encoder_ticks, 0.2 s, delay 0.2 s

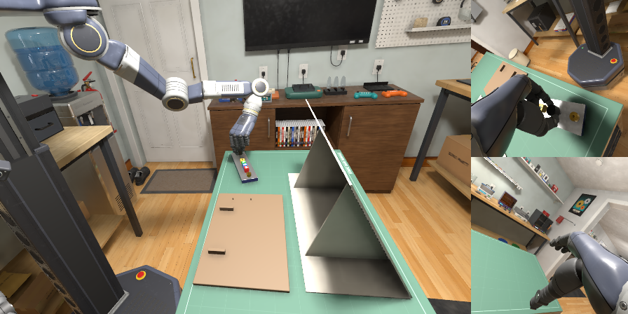R joints 59 96 -135 128 -23 -74 127, 485 -236 250, 64 -5 -77, 76 -5 64, 96, tips 15 -12 123, 21 106 124, 4 106 125, -13 107 122, -28 104 102. L joints 63 51 -45 42 59 -112 -134, 384 474 51, 0 0 -100, 23 97 0, 8, tips 15 -31 124, 16 -62 125, 7 -45 63, -10 -43 56, -22 -42 51. Torso joints 689. Base. Camera 734 -234 471, -40 77 -49, 90 43 -7
2725,3143,509,3505,1789,1208,3491,96,15,-12,123,21,106,124,4,106,125,-13,107,122,-28,104,102,2767,2633,1537,2526,2723,777,521,8,15,-31,124,16,-62,125,7,-45,63,-10,-43,56,-22,-42,51,689,0,0,2048

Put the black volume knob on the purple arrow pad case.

2725,3143,509,3505,1789,1208,3491,96,15,-12,123,21,106,124,4,106,125,-13,107,122,-28,104,102,2740,2656,1544,2445,2737,777,490,0,16,-41,121,17,-52,122,7,-45,63,-10,-44,55,-22,-42,51,689,0,0,2048
